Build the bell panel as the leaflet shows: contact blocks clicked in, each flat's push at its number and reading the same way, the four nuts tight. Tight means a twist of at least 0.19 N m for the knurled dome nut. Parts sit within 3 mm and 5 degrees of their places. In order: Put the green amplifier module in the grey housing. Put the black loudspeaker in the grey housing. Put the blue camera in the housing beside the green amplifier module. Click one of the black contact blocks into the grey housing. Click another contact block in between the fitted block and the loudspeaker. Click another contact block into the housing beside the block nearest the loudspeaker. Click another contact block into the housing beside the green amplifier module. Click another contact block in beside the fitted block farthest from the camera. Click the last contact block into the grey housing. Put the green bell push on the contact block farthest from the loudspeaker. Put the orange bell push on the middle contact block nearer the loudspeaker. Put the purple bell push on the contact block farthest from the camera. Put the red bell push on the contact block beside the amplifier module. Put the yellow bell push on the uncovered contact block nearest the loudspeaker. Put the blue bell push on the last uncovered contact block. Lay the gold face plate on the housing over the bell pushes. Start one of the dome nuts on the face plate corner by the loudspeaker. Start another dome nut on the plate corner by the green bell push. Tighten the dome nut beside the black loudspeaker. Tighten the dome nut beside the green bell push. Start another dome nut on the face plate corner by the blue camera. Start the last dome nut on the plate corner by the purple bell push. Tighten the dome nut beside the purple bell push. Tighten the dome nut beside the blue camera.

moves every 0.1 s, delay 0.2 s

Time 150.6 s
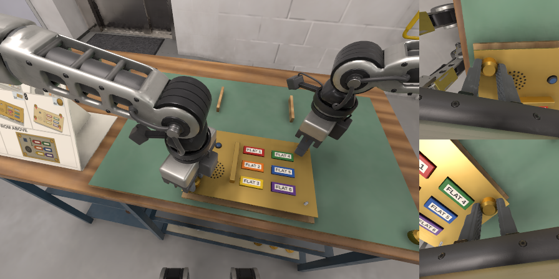C553 R553599318500600500564500577024e611521282 L489599295500600500542500591024e420526304 E500553

R500500500500560500500 L500500500500560500500
R500500500500561500500e500500500 L500500500500561500500
R500500500500561500500 L500500500500561500500
R500500500500561500500 L500500500500561500500
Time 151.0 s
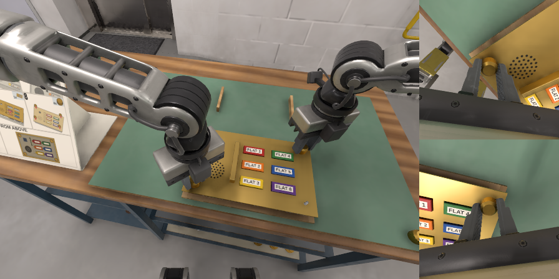C553 R553599318500600500598500519024e612521282 L489599295500600500590500544024e420524304 E500553

R500500500500561500500e500500500 L500500500500561500500e503494500
R500500500500561500500 L500500500500561500500
R500500500500561500500 L500500500500561500500
R500500500500561500500 L500500500500561500500
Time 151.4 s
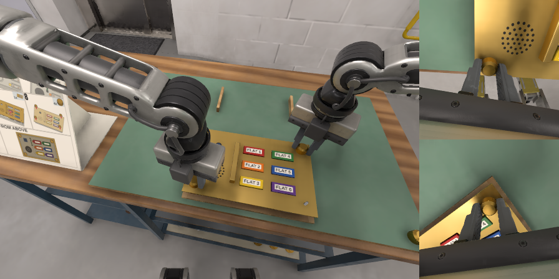C553 R553599318500600500576500435024e612522282 L489599295500600500590500457024e421523304 E500553

R500500500500561500500e500499500 L500500500501561500500e503495500
R500500500500561500500 L500500500501561500500
R500500500500561500500 L500500500500561500500
R500500500500561500500 L500500500500561500500
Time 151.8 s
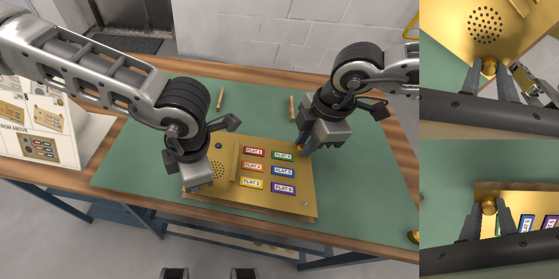C553 R553599318500600500496500400024e612522282 L489599295500600500523500403024e421521304 E500553

R500500500500561500500e500499500 L500500499500561500500e502495500
R500500500500561500500 L500500499500561500500
R500500500500561500500 L500500499500561501500
R500500500500561500500e500500500 L500500499500561501500
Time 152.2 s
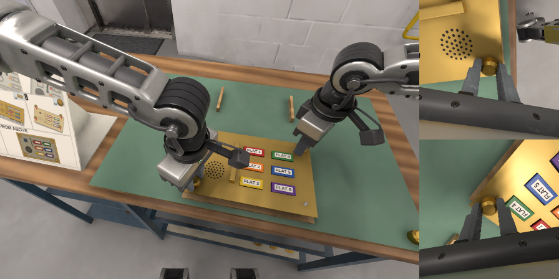C553 R553599318500600500420500440024e612523282 L489599295500600500438500421024e422520304 E500553

R500500500500561500500 L500500499500561500500
R500500500500561500500 L500500499499561500500
R500500500500561500500 L500500499500561500500e501496500
R500500500500561500500 L500500499500561500500
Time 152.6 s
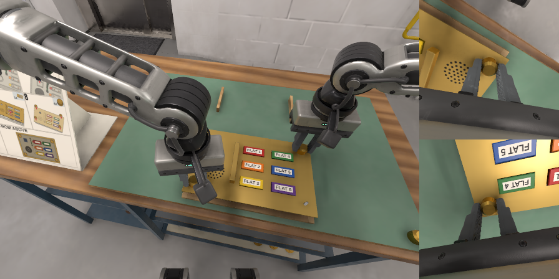C553 R553599318500600500403500525024e612523282 L489599295500600500400500499024e422519304 E500553

R500500500500561500500 L500500499500561501500
R500500500500561500500e501499499 L500500499500561501500
R500500500500561500500 L500500499500561501500e502497500
R500500500500557500510 L500500499500557500510
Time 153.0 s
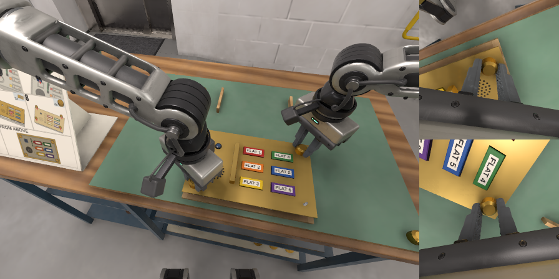C553 R553600318500600500459500591024e612524282 L490600295500600500437500577024e423518304 E500553

R500500500500536500507 L500500499500536500507
L499500500500514500500
R500500500500502500500
L500500501
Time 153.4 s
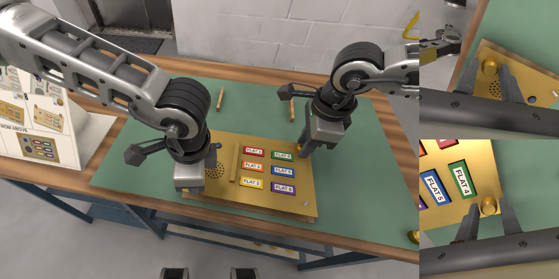C553 R553599318500600500523500597031e612524282 L489599295500600500497500600031e423517304 E500553

hold
hold
hold
R500500500500475500500 L500500500500475500500
R500500500500450500500 L500500500500450500500e501499500
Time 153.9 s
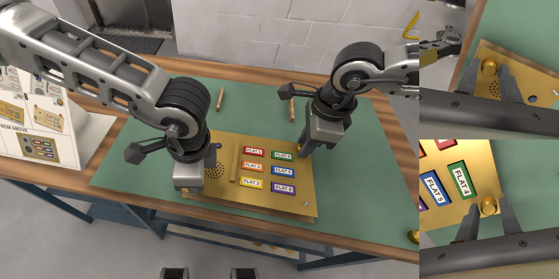C553 R553599318500600500523500597031e612524282 L489599295500600500498500600031e423517304 E500553

R500500500500440500500 L500500500500440500500
R500500500500440500500e500497500 L500500500500439500500
R500500500500439500500 L500500500500439500500
R499500500500439500500 L500500500500439500500
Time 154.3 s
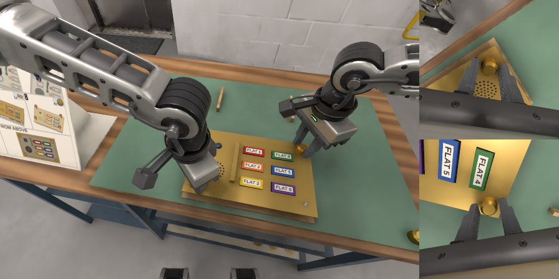C553 R553599318500600500457500590031e612524282 L489599295500600500435500576031e423517304 E500553

R500500500500439500500e500498501 L500500500500439500500e500501500
R500500500500439500500 L500500500500439500500
R500500500500439500500 L500500500500439500500
R500500500500439500500e500498500 L500500500500439499500
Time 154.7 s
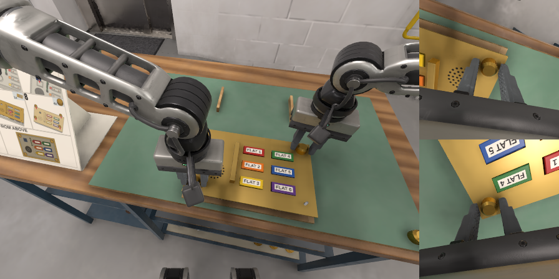C553 R553599318500600500403500523031e612523282 L489599295500600500400500496031e423518304 E500553

R500500500500439500500 L500500500500439499500
R500500500500439500500 L500500500500439500500e500501500
R500500500500439500500 L500500500500439500500
R500500500500439500500e500497500 L500500500500439500500
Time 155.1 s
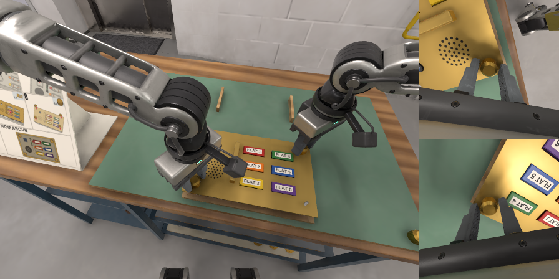C553 R553599318500600500422500438031e612522282 L489599295500600500440500420031e422520304 E500553

R500500500500439500500 L500500500500439500500
R500500500500439501500 L500500500500439500500
R501500500500439500500e501498498 L500500500500439500500e498502501
R500500500500439500500 L500500500500439500500
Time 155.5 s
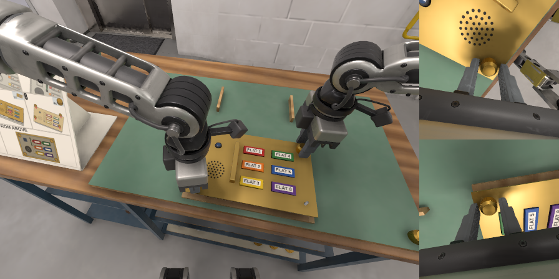C553 R553599318500600500500500400031e612522282 L490599295500600500526500403031e422521304 E500553

R499500501500439500500 L500501500500439500500
R500500500500440500500e500498499 L500501500500439500500e498503501
R501500500500440500500 L500500500500439500500
R500500500500439500500 L500499500500440500500
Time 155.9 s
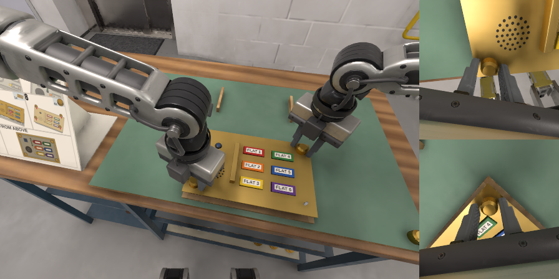C553 R553599318500600500578500437031e612522282 L489600295500600500592500460031e421523304 E500553

R500500500500439500500 L500500500500440500500
R500500500500439500500e499497501 L500500500500439500500e500504499
R500500500500439500500 L500500499500439500500
R500500500500443500490 L500500500500443500490
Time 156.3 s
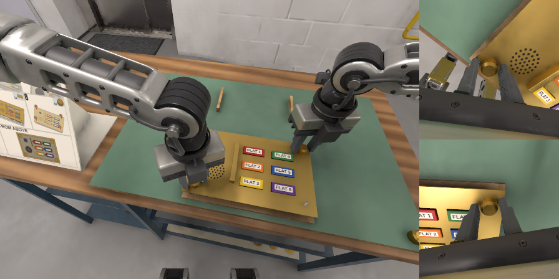C553 R553599318500600500598500521031e612522282 L489600295500600500589500546031e420525304 E500553

R500500500500464500500 L500500500500464500500
L500500500500486500500
R500500500500498500500
R500500500500500500496
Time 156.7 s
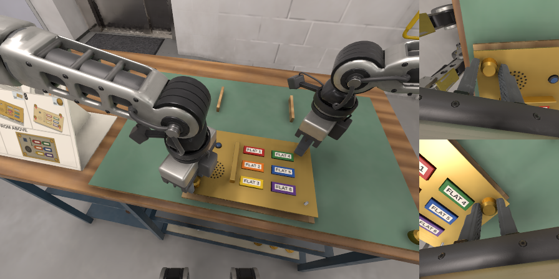C553 R553599318500600500565500576024e612521282 L489599295500600500543500590031e420526304 E500553

hold
hold
hold
R500500500500525500500 L500500500500525500496e503495500
R500500500500550500500e500498500 L500501500500550500500
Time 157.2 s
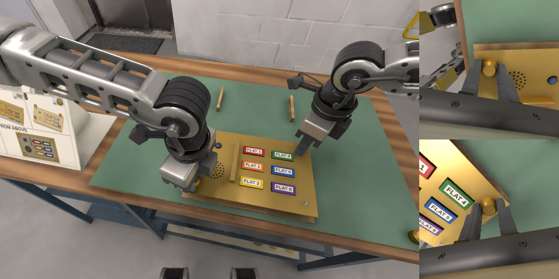C553 R553599318500600500565500576024e612521282 L489599295500600500542500591024e420526304 E500553

R500500500500560500500 L500501500500560500500
R500500500500560500500 L500501500500561500500
R500500500500561500500 L500501500501561500500
R500500500500561500500e500499500 L500501500501561500500
